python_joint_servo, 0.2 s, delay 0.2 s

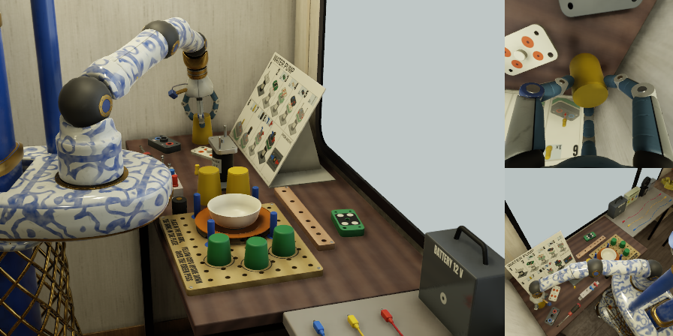R joints -68 73 24 41 -26 58 -11, 232 676 80, 5 21 -98, -10 97 20, 50, tips 0 -33 146, 29 17 147, -28 16 146. Torso joints 539. Base. Camera 470 -1450 799, -3 92 -38, 100 4 0
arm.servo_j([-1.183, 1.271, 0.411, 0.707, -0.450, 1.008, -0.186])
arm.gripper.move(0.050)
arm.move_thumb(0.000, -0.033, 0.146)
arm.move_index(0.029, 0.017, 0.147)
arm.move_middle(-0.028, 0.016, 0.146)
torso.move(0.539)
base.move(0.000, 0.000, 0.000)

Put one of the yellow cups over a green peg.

arm.servo_j([-1.165, 1.165, 0.416, 0.767, -0.433, 1.056, -0.171])
arm.gripper.move(0.035)
arm.move_thumb(0.000, -0.024, 0.144)
arm.move_index(0.018, 0.010, 0.143)
arm.move_middle(-0.017, 0.009, 0.143)
